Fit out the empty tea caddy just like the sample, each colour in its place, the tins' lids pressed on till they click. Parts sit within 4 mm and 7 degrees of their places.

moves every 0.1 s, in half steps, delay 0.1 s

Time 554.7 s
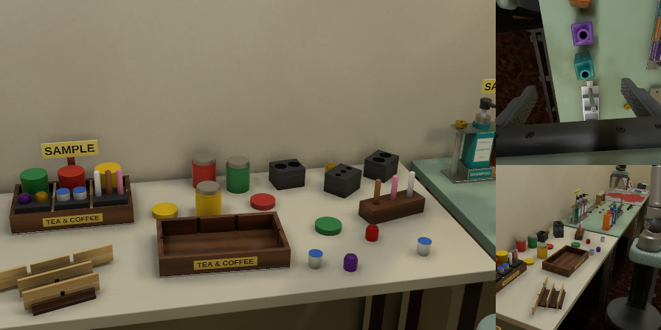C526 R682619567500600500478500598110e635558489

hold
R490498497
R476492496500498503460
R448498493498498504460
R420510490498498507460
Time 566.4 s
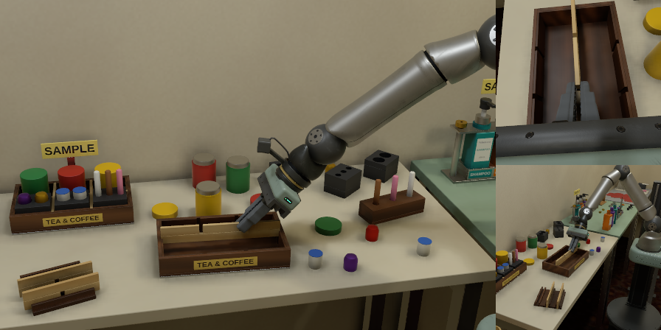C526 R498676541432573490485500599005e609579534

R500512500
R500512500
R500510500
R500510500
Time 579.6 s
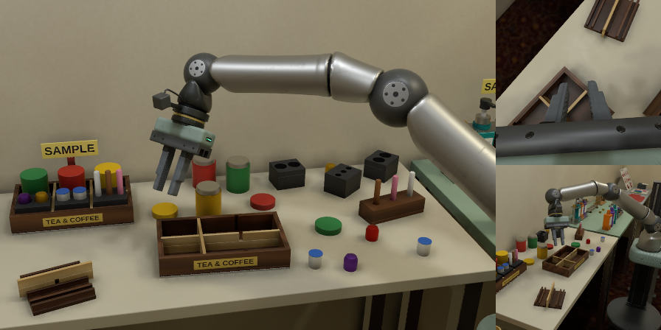C526 R461654532468584456419500559024e564603527

R431528458497534505500
R431528458497534505500
R432528460498536504500
R432528460498534504500
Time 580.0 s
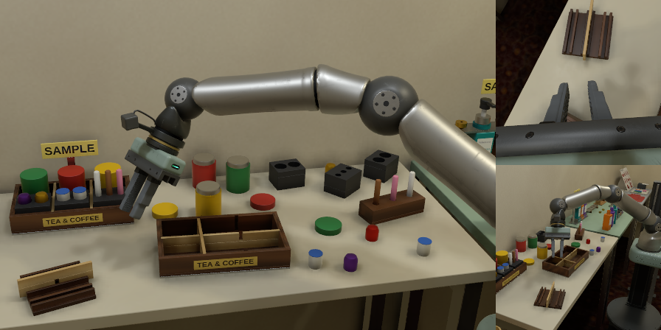C526 R445661523455582464438500578024e559604521

R444524465498526504500
R459518474500518503500
R477508487
R492502496500502500500
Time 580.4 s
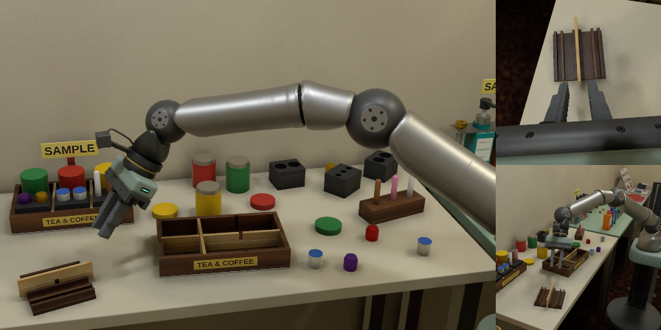C526 R434665516448581472453500588024e553607514

hold
R502500499
hold
R499502498
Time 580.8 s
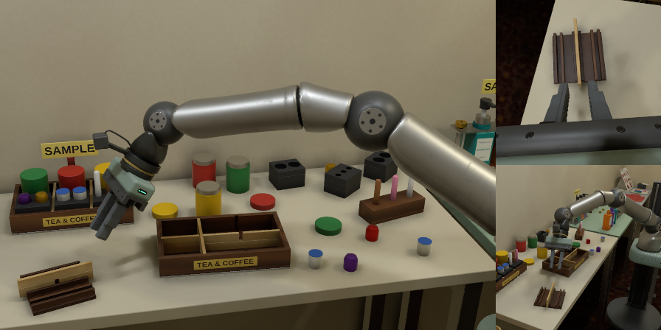C526 R434665516448581472453500588024e552608513

R488518494498500504500
R478538489497500505500
R473546486497502505500
R469546484497502505500
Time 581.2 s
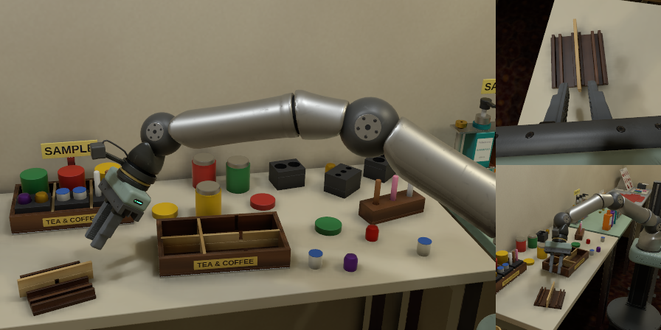C526 R431671514446579471453500588024e551611513

R469544484498500504500
R472542487
R477530487
R483524491
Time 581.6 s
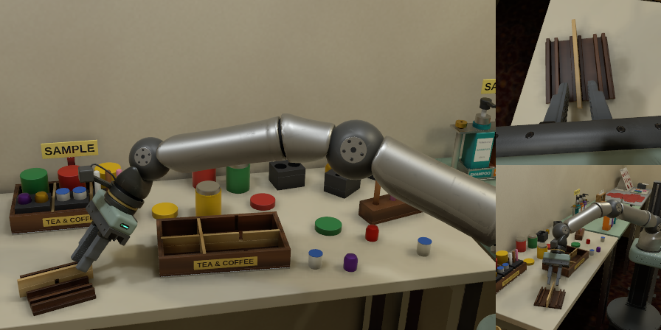C526 R424680511444578470453500588024e545620512

R492512496
hold
R500500500
R500500500500500500476
